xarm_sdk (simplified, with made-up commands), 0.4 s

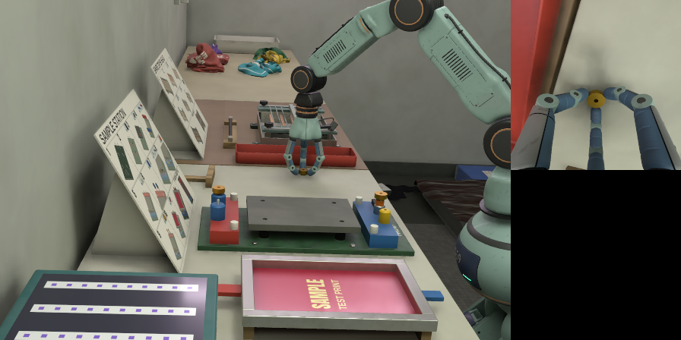R 403 -305 17, -1 1 -100, 9 100 1, 28, tips 0 -22 146, 20 11 147, -19 11 147. Base. Camera 628 1444 561, -5 -95 -30, -100 4 5
arm.set_servo_cartesian([403.2, -304.8, 17.2, 179.6, -0.3, 175.0])
arm.set_gripper_position(170)
arm.move_thumb(0.0, -21.7, 146.5)
arm.move_index(19.5, 11.1, 146.7)
arm.move_middle(-19.3, 11.4, 146.6)
base.move(0.0, 0.0, 0.0)

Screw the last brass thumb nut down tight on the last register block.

arm.set_servo_cartesian([403.2, -304.8, 16.2, 179.7, -0.3, 175.0])
arm.set_gripper_position(54)
arm.move_thumb(0.0, -16.0, 145.6)
arm.move_index(13.0, 7.4, 145.3)
arm.move_middle(-13.4, 7.8, 144.9)
base.move(0.0, 0.1, 0.0)
